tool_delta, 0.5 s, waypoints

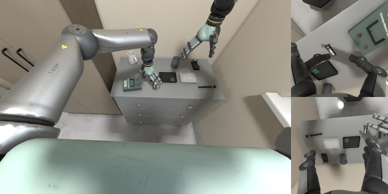R 288 334 481, 0 100 0, -100 0 4, 126, tips 0 -75 145, 23 74 147, 0 74 147, -23 74 147. L 16 549 487, 2 100 1, -82 1 58, 43, tips 0 32 130, 23 -102 129, 0 -29 130, -23 -102 129. Camera 646, 0 85 52, 100 0 0

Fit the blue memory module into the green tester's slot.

R500499500500500500500 L450463556497499435498t500498499i500499500m500500500r500499500
